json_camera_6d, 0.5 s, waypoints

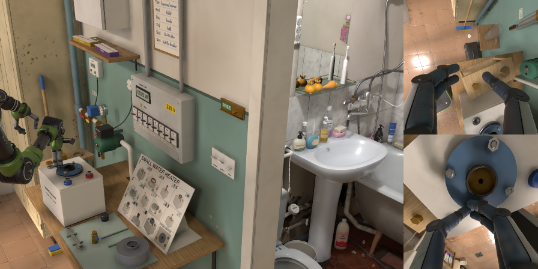R -669 139 2097, -1 92 39, 24 38 -89, 0, tips 0 -8 144, 12 2 145, -12 5 145. L -874 -30 2267, 10 73 67, 91 -34 23, 42, tips 0 30 146, 12 -28 146, -12 -29 147. Base. Camera 1207, 1 -92 -40
{"right": {"position": [-0.669, 0.139, 2.097], "rotation": [0.970, -0.088, 0.227, 0.243, 0.382, -0.891], "gripper": 0.000, "thumb": [0.000, -0.008, 0.144], "index": [0.012, 0.002, 0.145], "middle": [-0.012, 0.005, 0.145]}, "left": {"position": [-0.874, -0.030, 2.267], "rotation": [-0.396, -0.593, 0.701, 0.913, -0.337, 0.231], "gripper": 0.042, "thumb": [0.000, 0.030, 0.146], "index": [0.012, -0.028, 0.146], "middle": [-0.012, -0.029, 0.147]}, "base": [0.000, 0.000, 0.000]}

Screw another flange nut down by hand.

{"right": {"position": [-0.669, 0.139, 2.097], "rotation": [0.913, -0.154, 0.377, 0.407, 0.367, -0.836], "gripper": 0.000, "thumb": [0.000, -0.009, 0.145], "index": [0.012, 0.005, 0.146], "middle": [-0.012, 0.005, 0.147]}, "left": {"position": [-0.874, -0.030, 2.267], "rotation": [-0.396, -0.594, 0.700, 0.913, -0.336, 0.231], "gripper": 0.042, "thumb": [0.000, 0.030, 0.145], "index": [0.012, -0.029, 0.146], "middle": [-0.012, -0.029, 0.147]}, "base": [0.000, 0.000, 0.000]}
